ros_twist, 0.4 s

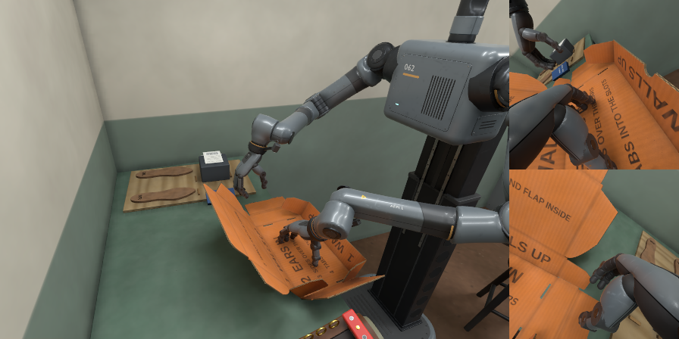R 564 -178 964, -30 9 -95, 95 -4 -30, 52, tips 17 12 123, 27 81 125, 6 81 124, -16 81 121. L 493 54 876, 3 -3 -100, -21 98 -3, 96, tips 17 12 121, 29 -106 124, 6 -107 125, -18 -107 122. Base. Camera 847 588 1495, -30 -82 -48, -94 34 2

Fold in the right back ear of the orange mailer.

right_twist: {linear: {x: 0.117, y: 0.008, z: -0.068}, angular: {x: -0.13, y: 0.42, z: -0.06}}
right_gripper: {position: 0.053}
right_thumb: {thumb_x: 0.000, thumb_y: 0.000, thumb_z: 0.000}
right_index: {index_x: 0.000, index_y: 0.000, index_z: 0.000}
right_middle: {middle_x: 0.000, middle_y: 0.000, middle_z: 0.000}
right_ring: {ring_x: 0.000, ring_y: 0.000, ring_z: 0.000}
left_twist: {linear: {x: 0.000, y: 0.000, z: 0.000}, angular: {x: 0.00, y: 0.00, z: 0.00}}
left_gripper: {position: 0.088}
left_thumb: {thumb_x: -0.003, thumb_y: 0.000, thumb_z: -0.001}
left_index: {index_x: 0.000, index_y: 0.000, index_z: 0.000}
left_middle: {middle_x: 0.000, middle_y: 0.002, middle_z: 0.000}
left_ring: {ring_x: 0.000, ring_y: 0.000, ring_z: 0.000}
cmd_vel: {linear: {x: 0.000, y: 0.000}, angular: {z: 0.000}}
